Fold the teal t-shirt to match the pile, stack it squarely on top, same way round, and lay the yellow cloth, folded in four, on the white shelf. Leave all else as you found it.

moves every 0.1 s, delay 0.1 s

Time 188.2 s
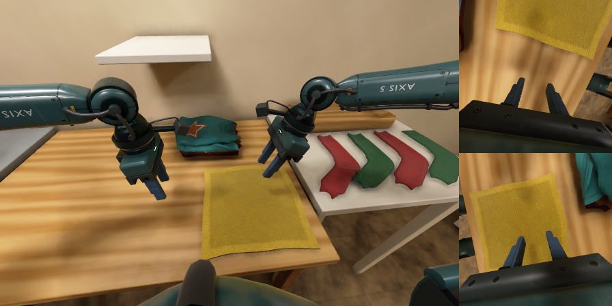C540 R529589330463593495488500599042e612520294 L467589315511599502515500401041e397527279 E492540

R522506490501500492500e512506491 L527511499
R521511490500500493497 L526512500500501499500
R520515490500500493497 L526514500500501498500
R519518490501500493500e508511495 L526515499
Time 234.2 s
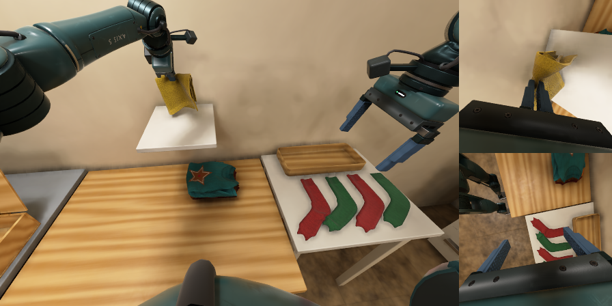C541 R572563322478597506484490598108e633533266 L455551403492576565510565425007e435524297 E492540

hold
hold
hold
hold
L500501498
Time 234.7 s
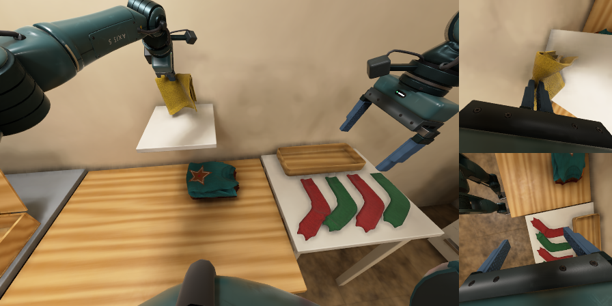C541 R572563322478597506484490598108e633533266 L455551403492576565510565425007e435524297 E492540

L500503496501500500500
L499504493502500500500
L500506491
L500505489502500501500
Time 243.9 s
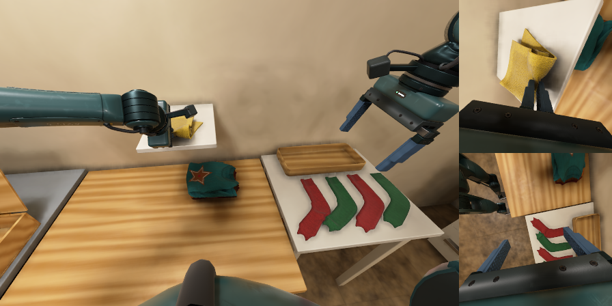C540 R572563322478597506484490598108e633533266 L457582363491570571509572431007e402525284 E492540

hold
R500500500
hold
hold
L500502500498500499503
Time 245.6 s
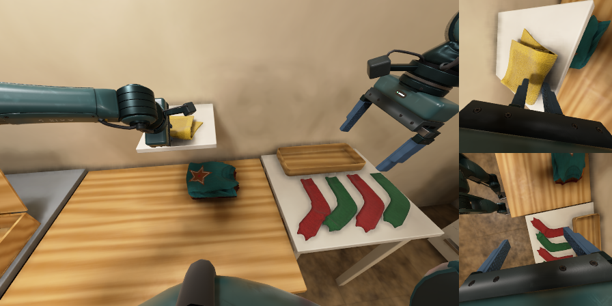C541 R572563322478597506484490598108e633533266 L458578360492572569509569428028e401522281 E492540

L501485490496500499500
L501484494494500499500
L500485497493500499500
L500485499492500499500e505489498
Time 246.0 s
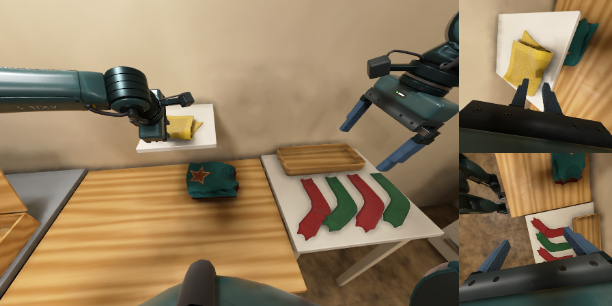C540 R572563322478597506484490598108e633533266 L458572356493577563510564424028e401519280 E492540

L500484499492500499500
L501483499492500499500
L500483499492500499500
L500483500492500500500
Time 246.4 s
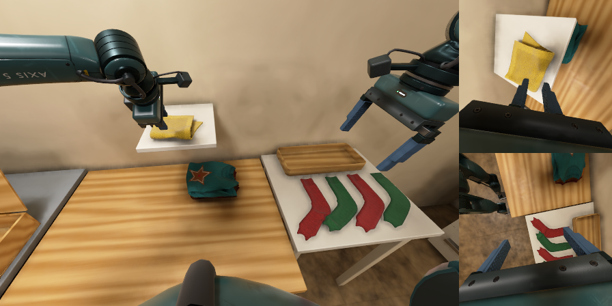C540 R572563322478597506484490598108e633533266 L458564355494584554511554417028e403515279 E492540

L500483501492500500500
L500484501493500499500
L499486501494500499500
L500489500496500500500
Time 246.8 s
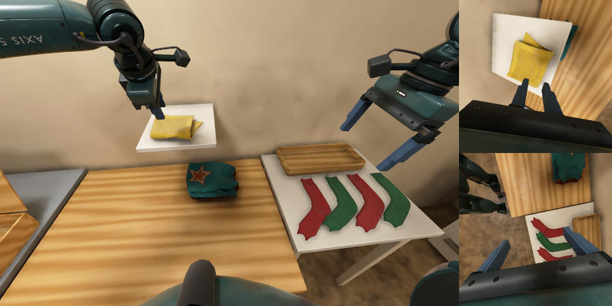C541 R572563322478597506484490598108e633533266 L458557355495590543512544411028e406513281 E492540

L500492500497500500500
L500496501
hold
hold
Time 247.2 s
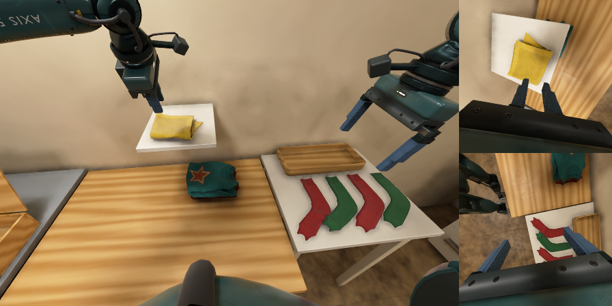C541 R572563322478597506484490598108e633533266 L458554356495591541511541410028e408512281 E492540

hold
hold
L500501506
L501502513500500500494
L503503520501500500500
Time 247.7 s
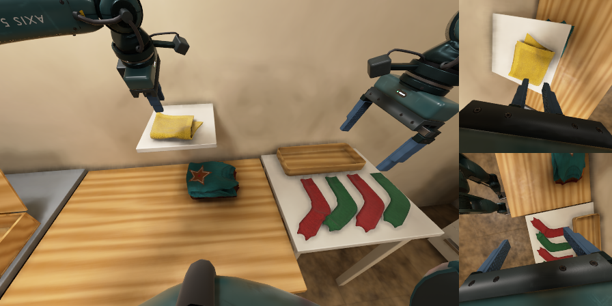C540 R572563322478597506484490598108e633533267 L458555358495591541512541410028e409512283 E492540

L503505525502500500489
L504506527
L503508526501500501495
L503508525
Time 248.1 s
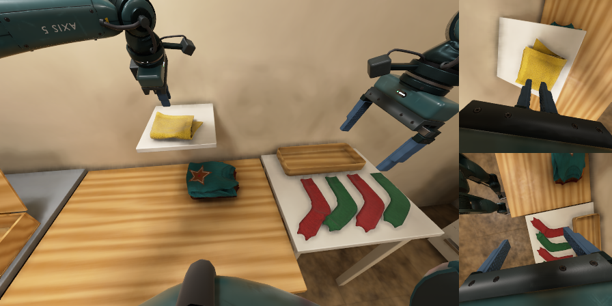C541 R572563322478597506485490598108e633533266 L460557369495590542511543410012e416515288 E492540

L503510524502500500497
L503510524
L503511523502500500500
L504512523
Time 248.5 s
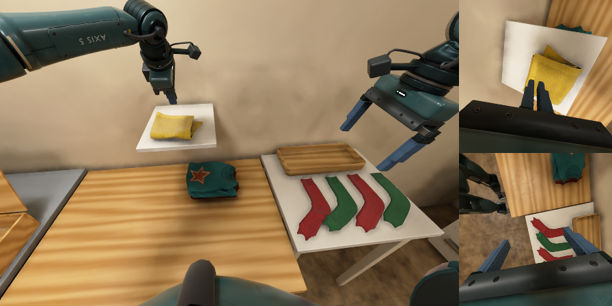C541 R572563322479597506484490598108e633533266 L461562380495590544511544411007e423520293 E492540

L504513523501500500493
L504515523501500500500
L504516522
L503518519502500501500
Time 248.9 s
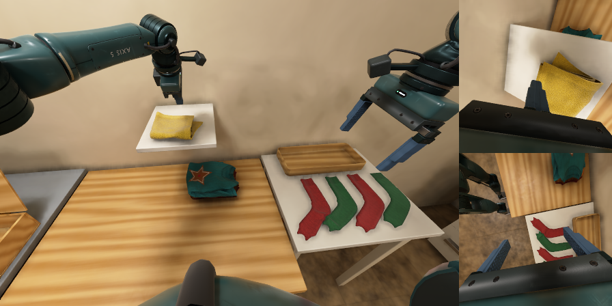C541 R572563322479597506484490598108e633533266 L462568390495589545511545412000e433526298 E492540

L503520516
L502520512501500500500
L501518508
L500514504
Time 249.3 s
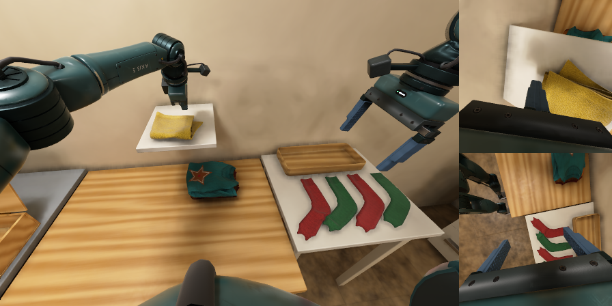C541 R572563322478597506484490598108e633533266 L463577395494588546511547412000e439532300 E492540

L500510502
L500506500
hold
hold
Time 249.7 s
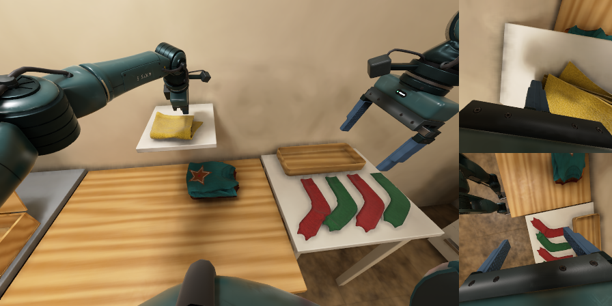C541 R572563322478597506484490598108e633533266 L463579395494588546511547412000e439533300 E492540

hold
L500498500
L501496499
L501495498
L501496497
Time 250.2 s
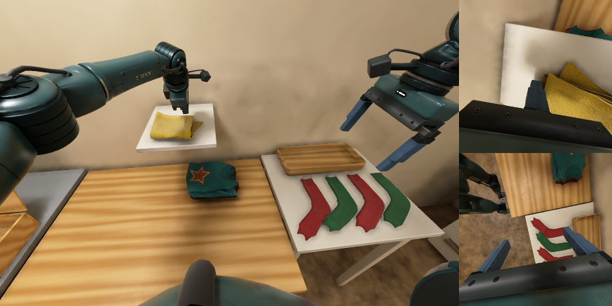C541 R572563322478597506484490598108e633533266 L463578395494588546511547412000e438533300 E492540

L500498495
L500500495
L500503497
L501505498
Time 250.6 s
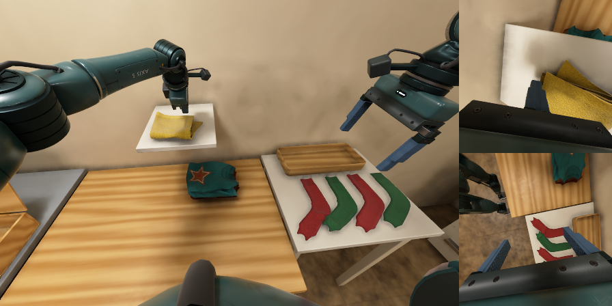C540 R572563322478597506484490598108e633533266 L463577393494588547511547412000e436532300 E492540

L500506499
L500506499
L500506499
L500506500
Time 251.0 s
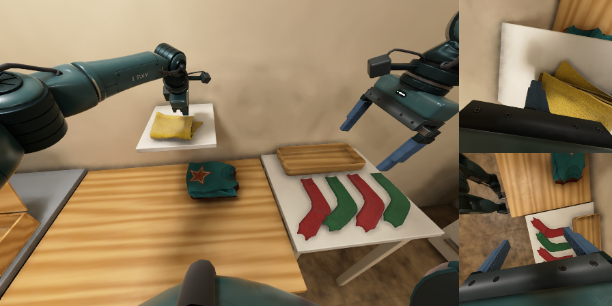C541 R572563322478597506484490598108e633533266 L464580393494588546511547412000e435532299 E492540

L500506500
L500506500
L499505500
L500500500
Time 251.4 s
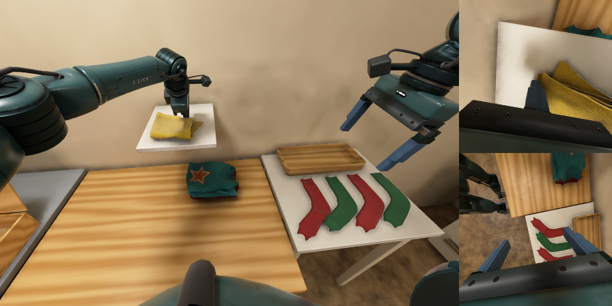C540 R572563322478597506484490598108e633533267 L464582393494588547511547412000e435533300 E492540

hold
hold
hold
hold
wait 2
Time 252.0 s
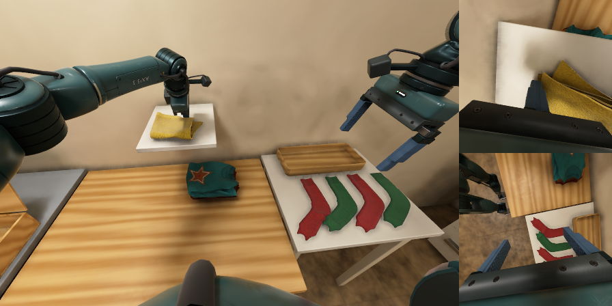C540 R572563322478597506484490598108e633533266 L464582393494588546511547412000e435533300 E492540

L500501501
hold
L500502500
L501502500
L502502500
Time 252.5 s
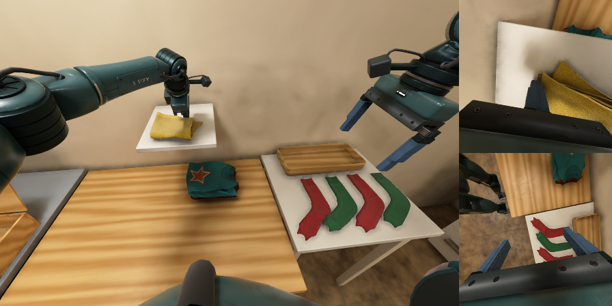C540 R572563322478597506484490598108e633533266 L464582393494588547511547412000e435533300 E492540

L504502500
L506501501
L506501501
L506501500
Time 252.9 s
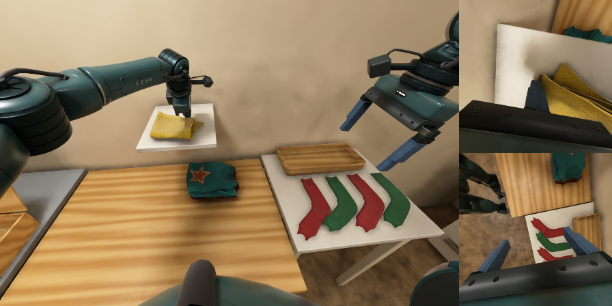C540 R572563322478597506484490598108e633533266 L466582393494588546511547412000e437534300 E492540

L505502500
L505502501
L505501501
L506502500
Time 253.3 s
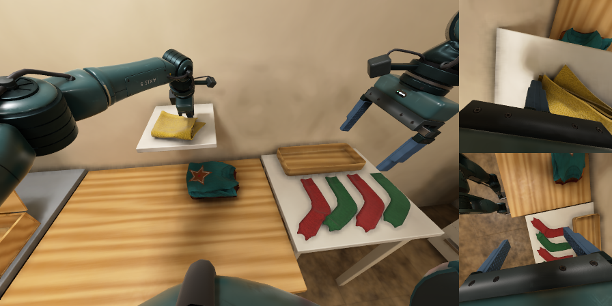C540 R572563322478597506484490598108e633533267 L468582393494588546511547412000e438534300 E492540

L506502500
L506502501
L506502501
L505502500
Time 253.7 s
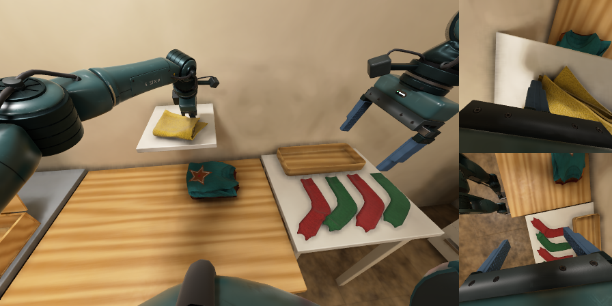C540 R572563322478597506484490598108e633533267 L470582394494588547511547412000e441534301 E492540

L505502500
L504502500
L503502500
hold
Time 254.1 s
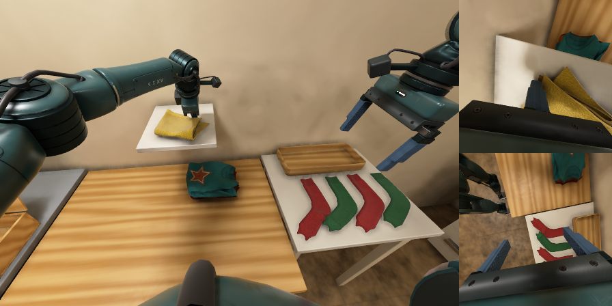C540 R572563322478597506484490598108e633533267 L471582393494588547511547412000e441534301 E492540

L502502501
hold
hold
L500501500
